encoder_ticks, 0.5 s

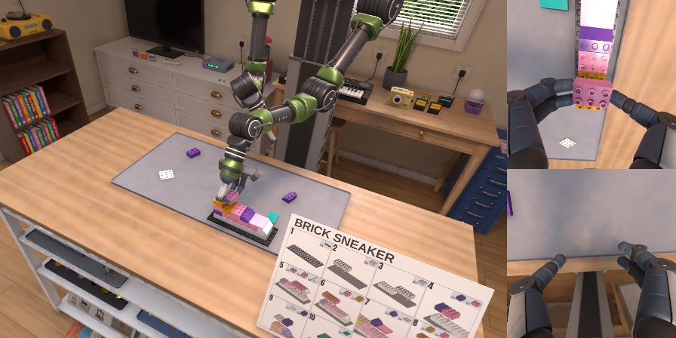R joints -18 3 113 38 -101 119, 426 -34 978, 0 -1 -100, 4 -100 1, 76, tips 0 -47 145, 12 46 147, -12 46 146. L joints -20 39 57 -14 -59 -158, 707 12 963, -1 0 -100, 100 -2 -1, 41, tips 0 30 129, 12 -29 130, -12 -29 130. Torso joints 711. Base. Camera 1368 353 1662, -73 -30 -61, -44 90 8
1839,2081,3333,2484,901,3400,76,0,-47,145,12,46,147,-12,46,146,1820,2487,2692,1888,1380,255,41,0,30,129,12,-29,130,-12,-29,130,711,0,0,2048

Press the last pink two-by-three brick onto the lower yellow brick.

1839,2081,3333,2484,901,3400,77,0,-48,146,12,46,147,-12,46,146,1823,2505,2649,1892,1383,264,26,0,14,122,12,-17,126,-12,-16,126,711,0,0,2048
